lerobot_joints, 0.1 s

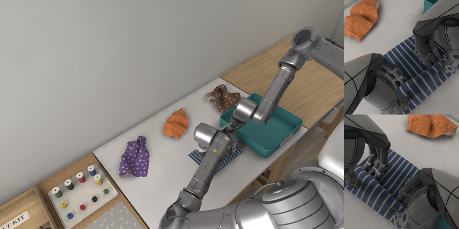R joints 79 45 -117 118 47 -40 106, 480 -73 830, -49 14 -86, 87 17 -46, 22, tips 16 33 133, 24 72 134, 7 72 134, -11 70 131. L joints 32 27 -55 114 39 -90 67, 480 27 832, -49 -14 -86, -87 17 46, 24, tips 16 -34 133, 25 -73 135, 6 -75 135, -11 -72 131. Torso joints 789. Base. Camera 46 549 1783, 58 -41 -70, -62 -79 -5
{"right_j1.pos": 79.4, "right_j2.pos": 44.6, "right_j3.pos": -117.0, "right_j4.pos": 118.0, "right_j5.pos": 46.8, "right_j6.pos": -40.5, "right_j7.pos": 106.0, "right_grip.pos": 21, "right_thumb_x.pos": 15.9, "right_thumb_y.pos": 33.5, "right_thumb_z.pos": 132.6, "right_index_x.pos": 24.4, "right_index_y.pos": 71.5, "right_index_z.pos": 134.4, "right_middle_x.pos": 6.7, "right_middle_y.pos": 72.3, "right_middle_z.pos": 134.2, "right_ring_x.pos": -10.9, "right_ring_y.pos": 70.0, "right_ring_z.pos": 131.0, "left_j1.pos": 31.8, "left_j2.pos": 27.2, "left_j3.pos": -54.6, "left_j4.pos": 114.1, "left_j5.pos": 39.4, "left_j6.pos": -90.0, "left_j7.pos": 67.1, "left_grip.pos": 23, "left_thumb_x.pos": 15.9, "left_thumb_y.pos": -33.9, "left_thumb_z.pos": 133.0, "left_index_x.pos": 24.9, "left_index_y.pos": -73.3, "left_index_z.pos": 134.6, "left_middle_x.pos": 6.5, "left_middle_y.pos": -74.5, "left_middle_z.pos": 134.9, "left_ring_x.pos": -11.4, "left_ring_y.pos": -71.5, "left_ring_z.pos": 131.2, "t1.pos": 789.4, "forward.pos": 0.0, "left.pos": 0.0, "turn_left.pos": 0.0}

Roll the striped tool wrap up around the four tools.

{"right_j1.pos": 85.0, "right_j2.pos": 41.6, "right_j3.pos": -120.7, "right_j4.pos": 113.8, "right_j5.pos": 64.0, "right_j6.pos": -33.4, "right_j7.pos": 97.2, "right_grip.pos": 22, "right_thumb_x.pos": 14.9, "right_thumb_y.pos": 31.9, "right_thumb_z.pos": 133.6, "right_index_x.pos": 24.5, "right_index_y.pos": 71.7, "right_index_z.pos": 134.4, "right_middle_x.pos": 6.7, "right_middle_y.pos": 71.6, "right_middle_z.pos": 134.7, "right_ring_x.pos": -10.9, "right_ring_y.pos": 68.2, "right_ring_z.pos": 131.0, "left_j1.pos": 34.1, "left_j2.pos": 26.1, "left_j3.pos": -52.2, "left_j4.pos": 109.4, "left_j5.pos": 47.8, "left_j6.pos": -92.1, "left_j7.pos": 65.5, "left_grip.pos": 23, "left_thumb_x.pos": 14.9, "left_thumb_y.pos": -32.7, "left_thumb_z.pos": 133.0, "left_index_x.pos": 24.9, "left_index_y.pos": -73.0, "left_index_z.pos": 134.6, "left_middle_x.pos": 6.5, "left_middle_y.pos": -74.0, "left_middle_z.pos": 134.9, "left_ring_x.pos": -11.5, "left_ring_y.pos": -70.1, "left_ring_z.pos": 131.2, "t1.pos": 792.1, "forward.pos": -0.1, "left.pos": -0.1, "turn_left.pos": 0.0}
